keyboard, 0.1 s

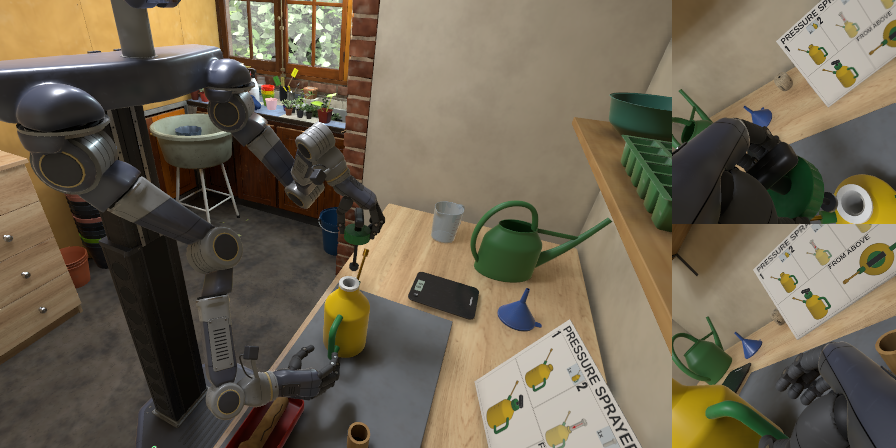R 3 715 587, 41 20 89, 91 0 -42, 45, tips 15 16 124, 21 76 126, 4 77 125, -13 77 122, -28 79 109. L 76 475 761, 0 100 0, -99 0 16, 56, tips 15 -13 124, 21 -84 126, 4 -83 125, -13 -76 121, -28 -78 109. Base. Camera 855, 3 51 86, 100 -5 0

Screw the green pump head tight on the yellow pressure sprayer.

R> x1 L> a3 r1 s8 q2 x15
